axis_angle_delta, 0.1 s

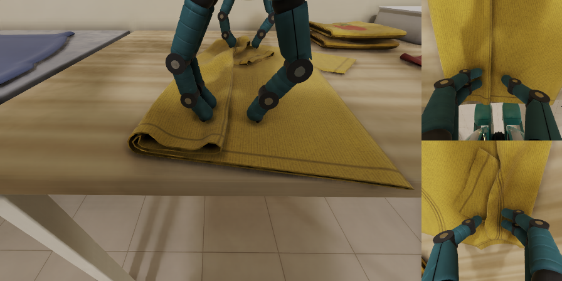R 624 -72 810, 0 2 -100, 17 98 2, 34, tips 0 -26 145, 12 25 147, -12 25 147. L 345 -21 804, 1 4 -100, -17 -98 -4, 33, tips 0 26 146, 12 -24 146, -12 -25 147. Base. Head 0 40. Camera 178 0 895, 76 0 -64, 0 -100 0

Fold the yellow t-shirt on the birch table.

right position: 0.0 0.0 -0.1; gripper: 3.6; thumb: 0.0 -0.2 0.0; index: 0.0 0.2 0.0; middle: 0.0 0.3 0.0
left position: 0.0 0.0 -0.1; gripper: 3.6; thumb: 0.0 0.2 0.0; index: 0.0 -0.2 0.0; middle: 0.0 -0.2 0.0
base: 0.0 0.0 0.0
